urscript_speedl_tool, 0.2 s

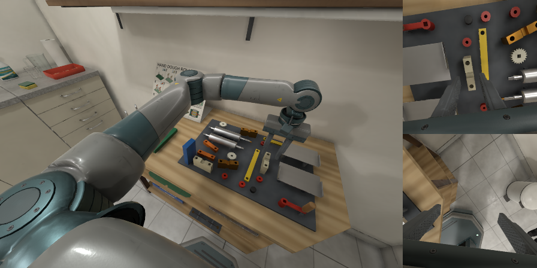R 558 362 9, 0 100 0, 29 0 -96, 128. L 283 444 340, 0 100 0, -88 0 48, 42. Base. Head 29 44. Camera 546, 0 70 72, 100 0 0

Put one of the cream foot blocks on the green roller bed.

speedl(in_tool([0.000, 0.000, 0.000, 0.00, 0.00, 0.00]), a=5) # right
rq_move(0) # right
speedl(in_tool([0.001, -0.001, 0.020, 0.00, 0.00, -0.02]), a=5) # left
rq_move(171) # left
set_base([0.000, 0.000, 0.00])
set_head([0.00, 0.00])
